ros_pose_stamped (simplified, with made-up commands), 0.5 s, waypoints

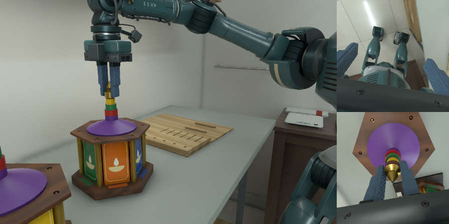R 588 -331 238, 0 -1 -100, -49 87 -1, 24. L 351 26 451, 0 0 -100, 0 -100 0, 110. Base. Camera 749 263 345, -46 -85 -26, -88 48 1
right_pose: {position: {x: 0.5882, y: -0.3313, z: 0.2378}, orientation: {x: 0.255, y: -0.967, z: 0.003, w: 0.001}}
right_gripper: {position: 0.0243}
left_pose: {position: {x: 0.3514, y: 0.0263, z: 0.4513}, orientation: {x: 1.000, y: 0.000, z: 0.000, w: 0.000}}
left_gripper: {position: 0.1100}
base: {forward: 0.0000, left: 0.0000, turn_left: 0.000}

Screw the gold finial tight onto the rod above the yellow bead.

right_pose: {position: {x: 0.5872, y: -0.3312, z: 0.2368}, orientation: {x: 0.351, y: -0.937, z: 0.002, w: 0.005}}
right_gripper: {position: 0.0393}
left_pose: {position: {x: 0.3517, y: 0.0263, z: 0.4511}, orientation: {x: 1.000, y: 0.000, z: 0.000, w: 0.000}}
base: {forward: -0.0001, left: 0.0000, turn_left: 0.000}
